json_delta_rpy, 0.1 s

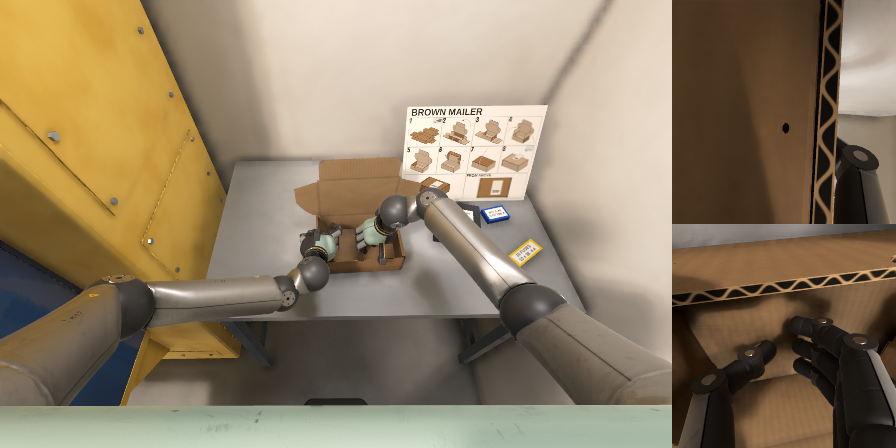R 603 -101 874, 23 17 -96, -8 99 15, 14, tips 0 -16 144, 23 14 146, 0 15 147, -23 15 147. L 617 41 908, 83 -4 -55, 4 100 -1, 11, tips 0 22 147, 23 -16 146, 0 -7 139, -23 -33 147. Base. Head 0 54. Camera 122 0 1644, 58 0 -81, 0 -100 0

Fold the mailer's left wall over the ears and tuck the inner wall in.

{"right": {"grip": 0.20, "index": {"index_x": 0.0, "index_y": 1.1, "index_z": 1.0}}, "left": {"position": {"x": 0.1, "y": -0.9, "z": -3.9}, "rotation": {"roll": 0.1, "pitch": -0.1, "yaw": -0.8}, "grip": 0.00}}
